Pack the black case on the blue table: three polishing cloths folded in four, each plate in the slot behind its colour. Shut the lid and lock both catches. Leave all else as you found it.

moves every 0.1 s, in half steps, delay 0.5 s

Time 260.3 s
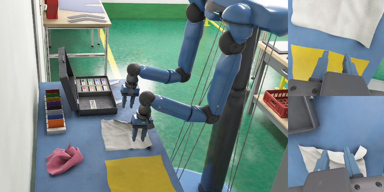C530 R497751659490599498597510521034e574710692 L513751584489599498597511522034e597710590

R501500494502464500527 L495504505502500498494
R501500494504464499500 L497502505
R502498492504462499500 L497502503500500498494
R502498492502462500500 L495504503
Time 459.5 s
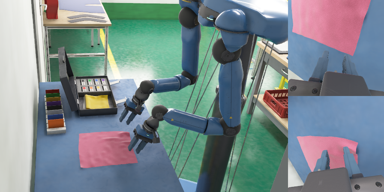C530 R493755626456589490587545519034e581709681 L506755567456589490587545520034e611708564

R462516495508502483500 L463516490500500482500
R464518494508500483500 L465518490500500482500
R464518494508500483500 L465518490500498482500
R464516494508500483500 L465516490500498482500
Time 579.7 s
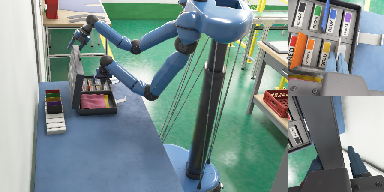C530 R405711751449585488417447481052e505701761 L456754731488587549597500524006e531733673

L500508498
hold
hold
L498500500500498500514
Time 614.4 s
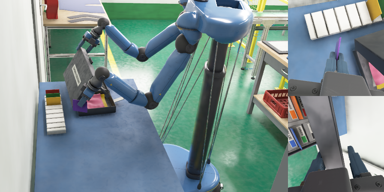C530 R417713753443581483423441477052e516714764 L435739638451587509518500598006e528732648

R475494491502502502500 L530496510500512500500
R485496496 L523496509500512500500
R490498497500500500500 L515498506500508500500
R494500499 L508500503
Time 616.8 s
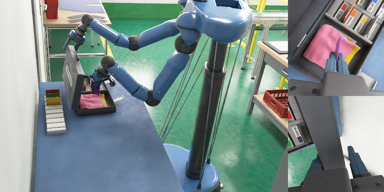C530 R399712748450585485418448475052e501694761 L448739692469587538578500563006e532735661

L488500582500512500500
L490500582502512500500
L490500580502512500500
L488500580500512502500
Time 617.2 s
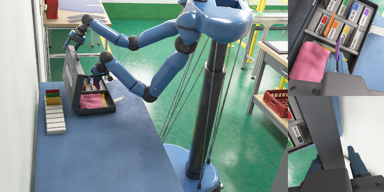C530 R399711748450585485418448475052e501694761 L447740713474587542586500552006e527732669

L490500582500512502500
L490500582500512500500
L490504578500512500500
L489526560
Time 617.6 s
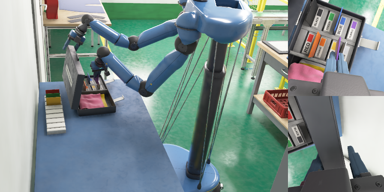C530 R399712748450585485418448475052e501694761 L445740729478587545590500544006e523728675

L491550539502502500500
L494554519
L499544504
L499526496500500502500
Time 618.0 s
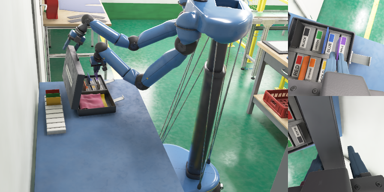C530 R399711748450585485418448475052e501694761 L442741748483587546594500535006e517723684

hold
hold
hold
L502500502
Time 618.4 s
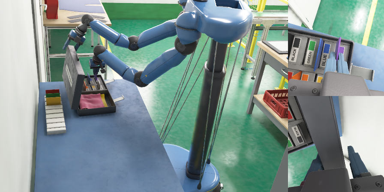C530 R399712748450585485418448475052e501694761 L441750756484587547594499533006e516720688

L504502501
L504504499
L502506500
L500510500
L500514500
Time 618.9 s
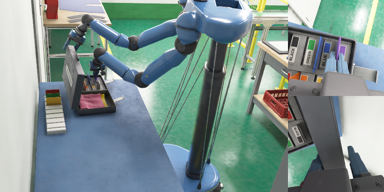C530 R399712748450585485418448475052e501694761 L441753755483587547594500533006e517721687

L500518498
L500518500
L500514500
L500512500
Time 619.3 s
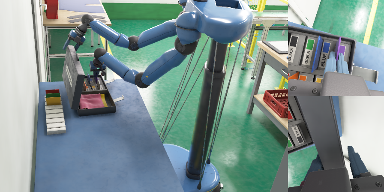C530 R399712748450585485418448475052e501694761 L441754755483587547594500533006e518721687

L500510498
L500506498
L500502500
hold
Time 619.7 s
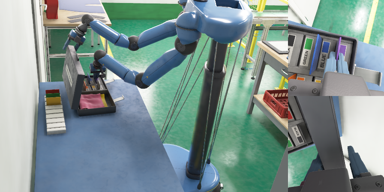C530 R399712748450585485418448475052e501694761 L441757756484587547594500533006e518722687

hold
L500500500500500500514
hold
hold
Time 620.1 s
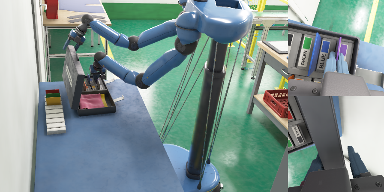C530 R399711748450585485418448475052e501694761 L441759755484587547594500533006e518722687

hold
hold
hold
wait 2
L500496498
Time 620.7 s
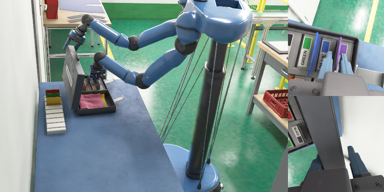C530 R399712748450585485418448475052e501694761 L441760755484586547594500533020e518722687

L501488496
L503476492
L506466487
L508454481
L509444475
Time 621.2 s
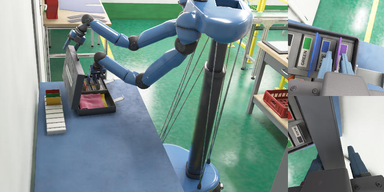C530 R399712748450585485418448475052e501694761 L441760755483587547594500533020e518722687

L507452479
L505478489
hold
hold
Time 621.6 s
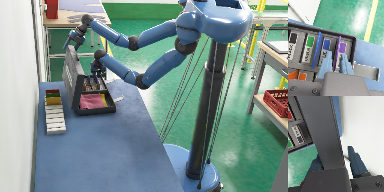C530 R399712748450585485418448475052e501694761 L442753753483586547594500533020e519723686

hold
L501496480500496500500
L504492453500494500500
L507492431500492500500
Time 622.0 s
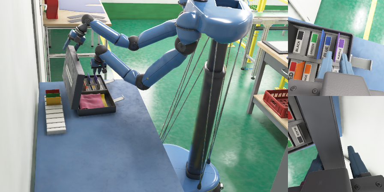C530 R399711748450585485418448475052e501694761 L443746749483586547594500533020e518723685

L507490414500490500500
L508488408500488500500
L507488408500488500500
L507490408498488498500
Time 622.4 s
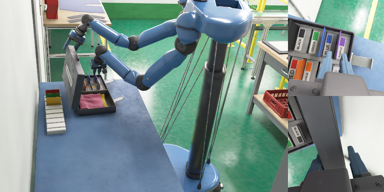C530 R399712748450585485418448476052e501694761 L443745746482587547594500535020e519723684

L506488406498488498500
L506488406500488500500
L508490406500488500500
L506492406500484500500
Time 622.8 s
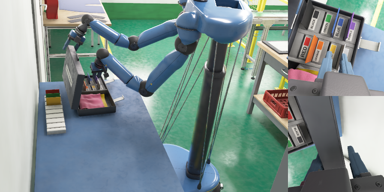C530 R399712748450585485418448475052e501694761 L445743727478586546591500542020e523729676

L502494407500480500500
L500496407498476498500
L500498405498470498500
L500498405500468500500
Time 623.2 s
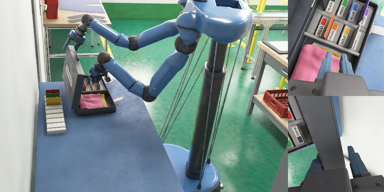C530 R399712748450585485418448475052e501694761 L446740706474586543586500551020e527732667

L500500403500468500500
L498500404498470500500
L498500405498470500500
L500500405500468500500
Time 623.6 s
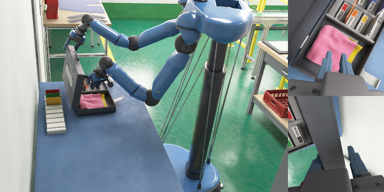C530 R399711748450585485418448475052e501694761 L447739685468587538576500565020e530734660

L500500407500468500500
L500500423498474500500
L499500444498482500500
R504500499 L494498469500486500500
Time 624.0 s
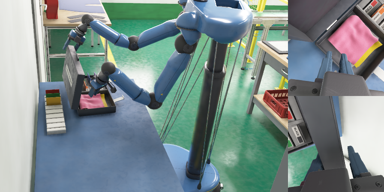C530 R399711748450585485418448475052e501694761 L446739664460587529559500581020e534735655

R508500501500498500500 L488498487500490500500
R517500504 L481500494500490500500
R525500509500498502500 L477498495500488500500
R534506512498498502500 L477498495498486500500
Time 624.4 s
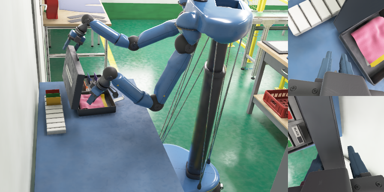C530 R399711748450585485418448475052e501694761 L446739645454587520540500592020e536736650

R540508513498498502500 L477500495498486500500
R546512514499498506500 L477500495500486500500
R548514514495500511500 L475498493500486500500
R548518514494500515500 L475498493500486500500
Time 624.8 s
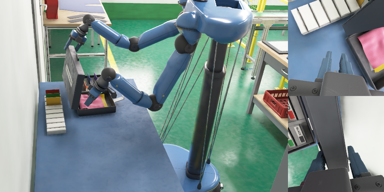C530 R401711748450585484419447475052e502696761 L443739642453587516532500595020e534735649

R546520516494500517500 L477500495500486500500
R544522517494500517500 L477498493500486502500
R542526515494500517500 L477498493500488502500
R540528513494500515500 L477500493500488500500
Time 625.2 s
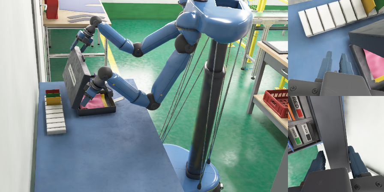C530 R411713751446582482422443474052e508706763 L438739640451587511521500598020e531734649

R538532513496500515500 L475500493500486500500
R536534514494500517500 L475500493500486500500
R536538512494500517500 L475500495500486500500
R532540512494500519500 L475498495498486500500
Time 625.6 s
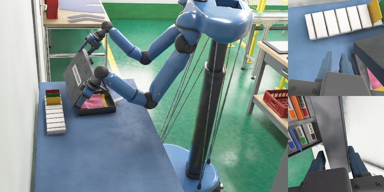C530 R421717754435573479430432477052e522720765 L432739639450587505511500599020e527732649

R528540511493500521500 L477498493498486500500
R527538509491500523500 L477500493500486500500
R529538508491500525500 L477500493500486500500
R527540509493500525500 L477498493500486500500
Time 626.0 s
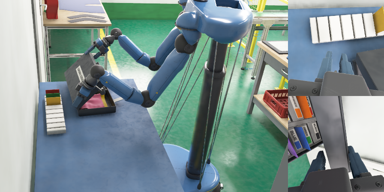C530 R430724757426563476440422481052e537731767 L427739637450587501501500600020e523730650

R523542507493500523500 L479498493500488502500
R519540506493500523500 L481500496500490502500
R517536506493500521500 L484500500500492500500
R513530504494500517500 L486500516500494500500
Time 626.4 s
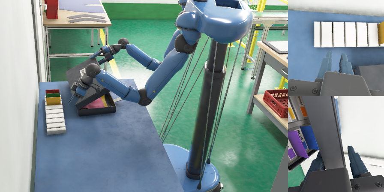C530 R437733760417548472455412485052e555738767 L421739636451587495489500599020e519728650

R508524503496500513500 L487500538
R506516503497500508500 L482502563500498500500
R504508503 L474502578500496500500
R502504502 L472500582500496500500
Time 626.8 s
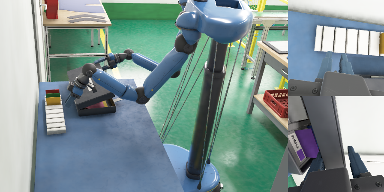C530 R442742761409530470471405490052e571741766 L417739635451587490481500598020e516726650

L472502582
L472502584500498500500
L472504580500496500500
L467514571500496500500
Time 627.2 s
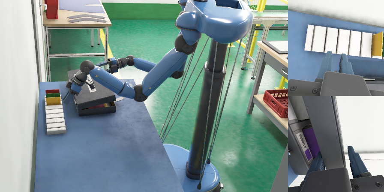C530 R443747762407521469480402493052e576741765 L413740645451587489478500598020e513724654

L463526559
L465530541500498502500
R500498500500500502500 L469528524
L483518510
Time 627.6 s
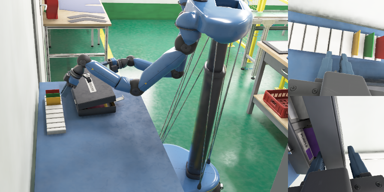C530 R443747762407522469479402493052e576741765 L405740666452587487475500597020e507719665

hold
hold
hold
L492514497
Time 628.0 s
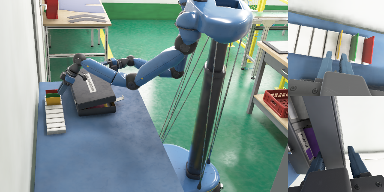C530 R444747762407521469480402493052e576741765 L398746675452587486473501596020e503715669

L483528494
L479536495
L477538495
L481536492
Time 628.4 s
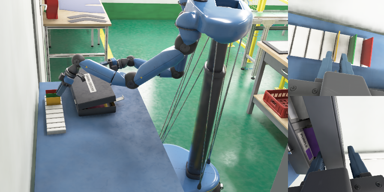C530 R444747762407521469480402493052e576741765 L397748676452586486473500596020e502714670

L485528494
L492516497
hold
hold
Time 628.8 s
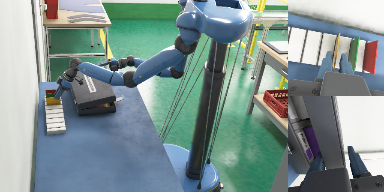C530 R444747762407521469480402493052e576741765 L393754675452586486473500596020e500712670

hold
hold
L500500500500500500494
hold
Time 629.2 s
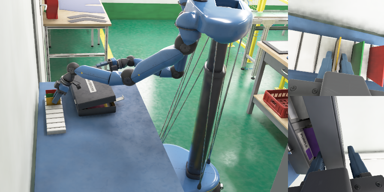C530 R444747762407521469480402493052e576741765 L390760674452586486473500596020e498709669

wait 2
L500498500500500500494
hold
L500500500500500500497
hold
L500500500500500500497
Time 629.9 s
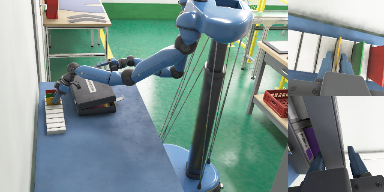C530 R444747762407521469480402493052e576741765 L390760674452586486473500596016e498709669

hold
hold
hold
hold
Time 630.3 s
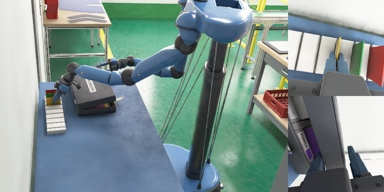C530 R444747762407521469480402493052e576741765 L390759674451586486473500596007e498709669

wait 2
L500498498
L500490498
L500482500
L500474500
L502468500
L511464495
L522464485
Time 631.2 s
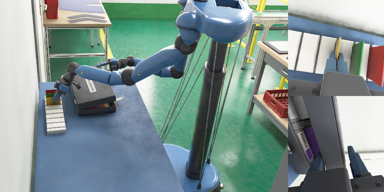C530 R444747762407521469480402493052e576741765 L390759674452586486473500596006e497709669

L530466468
L534470449500502498500
L534478435500504498500
L533486429500504500500
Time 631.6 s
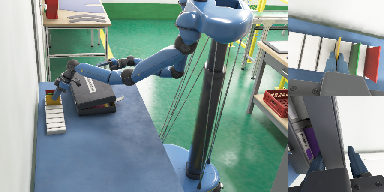C530 R444747762407521469480402493052e576741765 L390753674451586486473500596006e498710669

L533490425500504500500
L533490425500506500500
L533490425
L533490425500504500500
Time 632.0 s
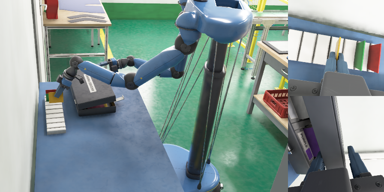C530 R444747762407521469480402493052e576741765 L396746667452587487474500597006e502714666

R498496498500500498500 L533490427500506500500
R498492498 L533492429
R498486496501500496500 L527492440500504500500
R496482497503500492500 L519494457
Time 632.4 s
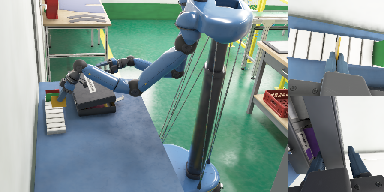C530 R444747762407521469480402493052e576741765 L404744651451587489478500598006e508720658

R492476497504500487500 L515496478500504498500
R489470495504500485500 L514498496500506498500
R485464494506500483500 L517498506498508500500
R483462492506500481500 L519498510498510500500
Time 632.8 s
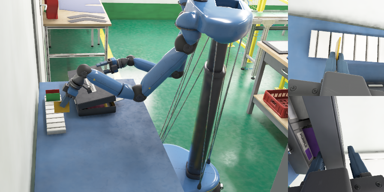C530 R443746762407522469479402493052e576741765 L411742635451586491481500598006e512723650

R479462493506500481500 L522498511500510500500
R477462491507498479500 L521498509502510500500
R475462491507500479500 L521498507500510500500
R473464491507500479500 L521500509500512500500
